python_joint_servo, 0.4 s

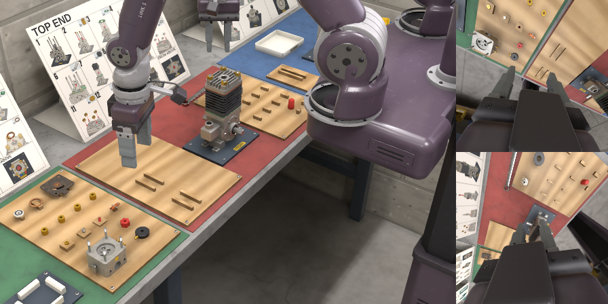R joints -13 39 26 73 0 41 65, 514 -79 1073, 0 0 -100, -79 -61 0, 32. L joints 20 35 26 97 0 22 1, 423 317 1034, 0 0 -100, 34 -94 0, 68. Torso joints 897. Base. Camera -291 1036 1771, 46 -66 -59, -82 -58 2
right.servo_j([-0.235, 0.689, 0.452, 1.277, 0.007, 0.724, 1.139])
right.gripper.move(0.032)
left.servo_j([0.342, 0.612, 0.457, 1.686, 0.001, 0.381, 0.009])
left.gripper.move(0.068)
torso.move(0.897)
base.move(0.000, 0.000, 0.000)

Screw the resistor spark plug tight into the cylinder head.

right.servo_j([-0.152, 0.904, 0.417, 1.104, -0.005, 0.715, 0.196])
left.servo_j([0.342, 0.611, 0.458, 1.687, 0.001, 0.381, 0.010])
